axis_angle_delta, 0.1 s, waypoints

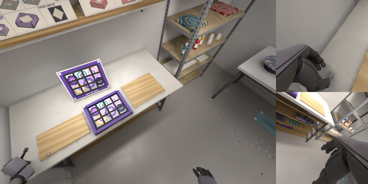R 213 -319 182, 0 -16 -99, 98 18 -3, 96, tips 15 -12 123, 26 105 124, 5 106 125, -16 106 122, -40 102 103. L 82 755 55, 3 6 -100, 26 -97 -5, 31, tips 15 -24 124, 23 -70 125, 5 -70 125, -11 -40 66, -27 -38 60. Base. Camera 228 14 956, 52 11 -85, 21 -98 0

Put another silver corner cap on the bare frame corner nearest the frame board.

right position: 0.0 0.0 0.0; rotation: 0.94 0.23 -0.23 0.5; thumb: 0.0 0.0 0.0; ring: 0.0 0.0 0.0
left position: -0.2 1.0 -2.5; rotation: -0.65 -0.09 -0.75 0.5; gripper: 3.1; thumb: 0.0 0.0 0.0; index: 0.0 0.0 0.0; middle: 0.0 0.0 0.0; ring: 0.0 0.0 0.0; little: 0.0 0.0 0.0
base: 0.0 0.0 0.0
